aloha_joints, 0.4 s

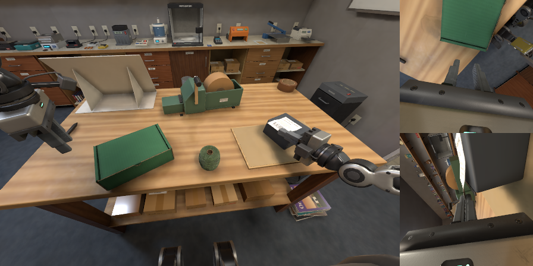R joints 67 93 -110 118 89 28 -107, 439 -339 99, 91 38 -19, -18 -7 -98, 0. L joints 130 71 -123 117 -77 90 -21, 368 322 187, 0 1 -100, -89 -46 0, 30. Torso joints 396. Base. Head -5 46. Camera 121 -7 450, 69 -6 -72, -8 -100 0
[2.276, 1.247, -2.150, 2.045, -1.342, 1.571, -0.363, 0.27, 1.169, 1.621, -1.915, 2.055, 1.548, 0.486, -1.863, 0.00, 0.396, 0.000, 0.000, 0.000, -0.081, 0.800]

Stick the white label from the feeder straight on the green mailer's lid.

[2.276, 1.247, -2.150, 2.045, -1.342, 1.571, -0.363, 0.27, 1.228, 1.732, -1.767, 2.189, 1.493, 0.189, -1.755, 0.00, 0.396, 0.000, 0.000, 0.000, -0.084, 0.800]
